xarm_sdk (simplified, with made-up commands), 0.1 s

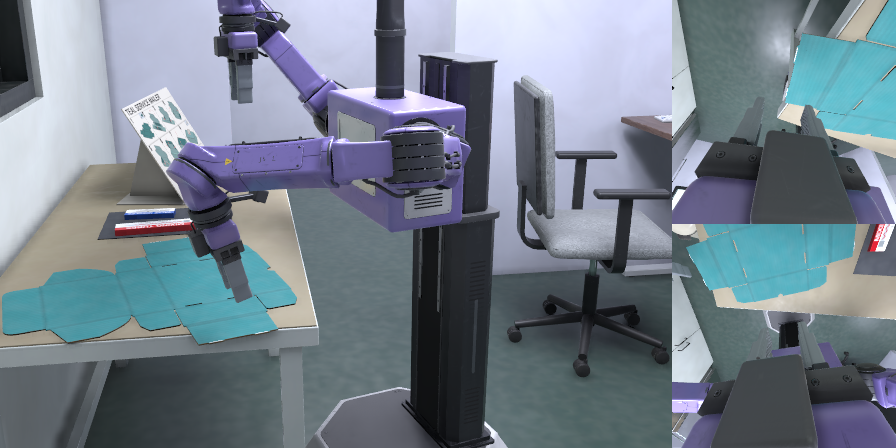R 369 -8 368, 0 0 -100, 0 -100 0, 40. L 478 303 100, -25 0 -97, 1 -100 -1, 54. Base. Camera 758 1451 585, -35 -88 -31, -93 38 -2
right.set_servo_cartesian([369.3, -7.7, 368.4, 180.0, -0.1, 0.0])
right.set_gripper_position(358)
left.set_servo_cartesian([477.6, 302.8, 99.8, -179.7, 14.5, 0.7])
left.set_gripper_position(488)
base.move(0.0, 0.0, 0.0)

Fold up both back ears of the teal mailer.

right.set_servo_cartesian([393.4, -59.4, 317.2, 180.0, -0.1, 0.5])
right.set_gripper_position(75)
left.set_servo_cartesian([481.2, 307.5, 59.7, -179.7, 0.9, 1.1])
left.set_gripper_position(134)
